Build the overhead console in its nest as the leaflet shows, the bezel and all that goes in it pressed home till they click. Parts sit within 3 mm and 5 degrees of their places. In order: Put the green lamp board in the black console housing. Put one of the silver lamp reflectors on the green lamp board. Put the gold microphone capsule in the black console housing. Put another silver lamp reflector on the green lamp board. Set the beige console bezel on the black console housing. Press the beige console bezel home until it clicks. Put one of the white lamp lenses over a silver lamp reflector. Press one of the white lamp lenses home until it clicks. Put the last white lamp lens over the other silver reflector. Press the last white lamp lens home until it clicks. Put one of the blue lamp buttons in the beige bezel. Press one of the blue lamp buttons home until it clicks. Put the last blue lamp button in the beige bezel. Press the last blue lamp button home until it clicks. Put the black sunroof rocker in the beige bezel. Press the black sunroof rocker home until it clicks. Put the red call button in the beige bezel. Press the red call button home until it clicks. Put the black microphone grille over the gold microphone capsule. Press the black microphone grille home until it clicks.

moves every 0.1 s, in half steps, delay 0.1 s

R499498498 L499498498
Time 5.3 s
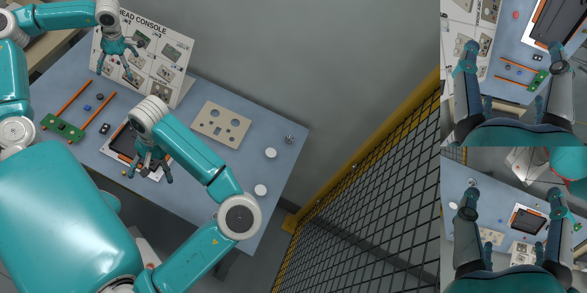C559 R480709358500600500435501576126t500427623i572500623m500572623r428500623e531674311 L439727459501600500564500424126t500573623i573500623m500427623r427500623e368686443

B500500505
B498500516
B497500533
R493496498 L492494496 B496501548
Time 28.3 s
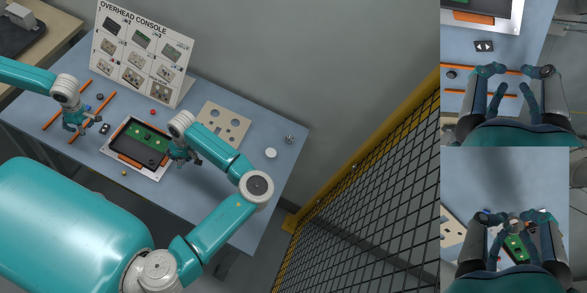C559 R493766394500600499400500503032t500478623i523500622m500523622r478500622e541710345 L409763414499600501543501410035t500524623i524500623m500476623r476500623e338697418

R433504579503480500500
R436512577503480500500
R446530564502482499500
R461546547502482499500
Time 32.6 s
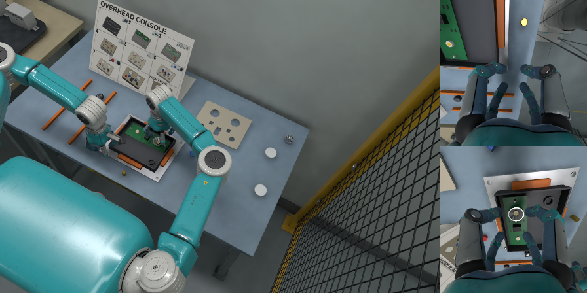C559 R481767415499600501403499477054t500466623i534500623m500534623r467500623e526711355 L435766393499600500536501407035t500524623i524500623m500476623r476500623e374701424

R606484479499500498500e570490459 L558536451500508497500
R606492479e563488460 L538542467499506498500
R606494479 L518540483500504500500
R606494479 L507530492
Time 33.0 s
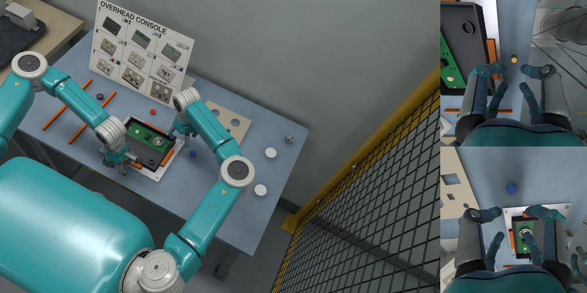C559 R504765411499600501403500477055t500466623i534500623m500534623r466500623e541709346 L446774384499600500532501405035t500524623i524500623m500476623r476500623e387707423

R606492479
R600492481 L499500498
R589492483
R573494485499500498500 L499498498500502500500
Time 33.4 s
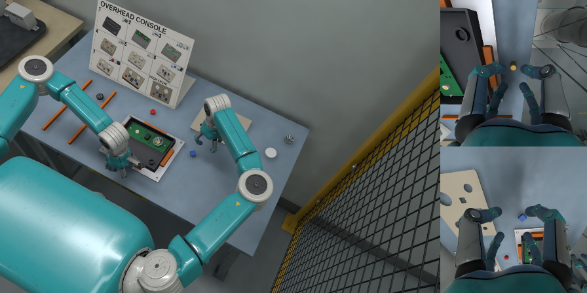C559 R527764407499600501403499477055t500466623i534500623m500534623r466500623e550709337 L447777383499600500532501405035t500524623i524500623m500476623r476500623e388708423

R557496488
R537496491
hold
R502496499
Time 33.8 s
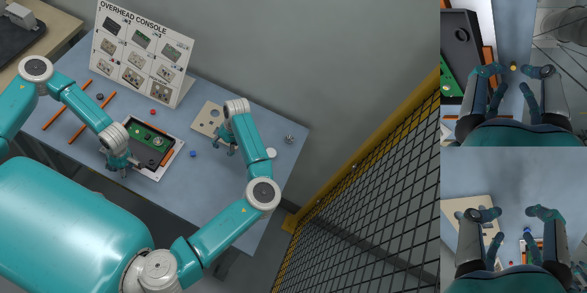C559 R537763405500600500403500477055t500466623i534500623m500534623r466500623e552709334 L447777383499600500531501405035t500524623i524500623m500476623r476500623e388708423

hold
hold
L498518501t500499500i498500499m500503499r502500499
L497536502t500495498i492500497m500509497r508500497
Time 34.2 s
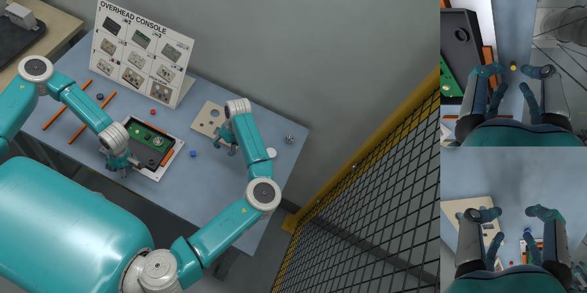C559 R537763405500600500403500477055t500466623i534500623m500534623r466500623e552709334 L447777384499600500531501405035t500524623i524500623m500476623r476500623e388709423

L498540501t500499500i498500499m500503499r502500499
L500532500t500496499i493500498m500507498r507500498
L499522498t500501501i501500501m500499501r499500501
L499512498t500496499i495500499m500505498r505500499
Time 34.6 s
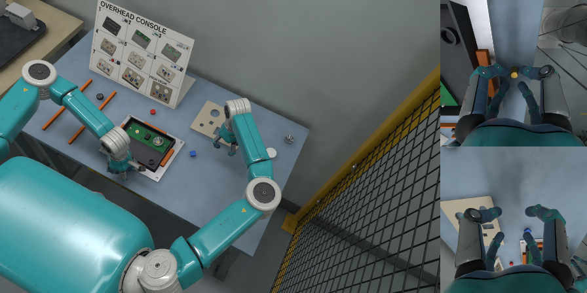C559 R537763405500600500403500477055t500466623i534500623m500534623r466500623e552709334 L447786384499600500531501405025t500521622i519500621m500482621r482500621e388714423

Lt500500501i501500501m500499501r499500501
L499500498t500501501i503500502m500496502r496500502
Lt500499501i500500502m500500502r500500502
Lt500496500i498500501m500503501r502500501
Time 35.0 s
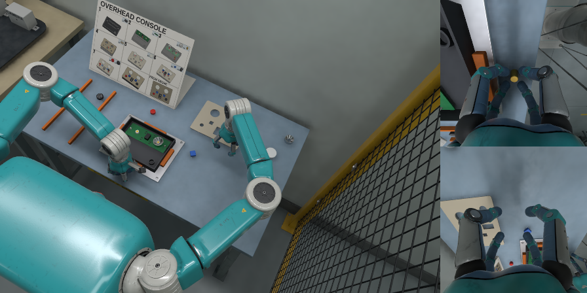C559 R537763405500600500403500477055t500466623i534500623m500534623r466500623e552709334 L447787384499600500531501405026t500521623i520500623m500481623r480500623e388715422

Lt500495500i496500500r504500500
Lt500495500i495500500m500505500r505500500
Lt500496500i495500500m500505500r505500500
Lt500495500i495500500m500505500r505500500
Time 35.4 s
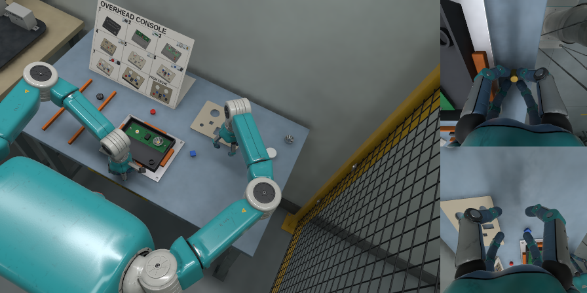C559 R537763405500600500403500477055t500466623i534500623m500534623r466500623e552709334 L446787384499600500531501405015t500515623i515500623m500486623r485500623e388715422

Lt500495500i495500500m500505500r505500500
Lt500499500i495500500r505500500
Lt500498499i496500498m500504498r504500498
Lt500493496i490500494m500511494r510500494
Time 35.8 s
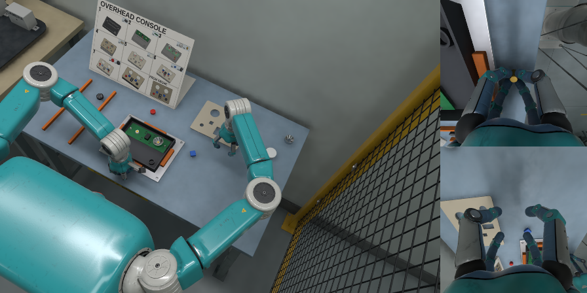C559 R537763405500600500403500477055t500466623i534500623m500534623r466500623e552709334 L446787384499600500531501405011t500513624i512500624m500488624r488500624e388715423

Lt500489493i485500490m500516490r515500490
Lt500488493i484500490m500517489r516500490
Lt500489494m500516490
hold
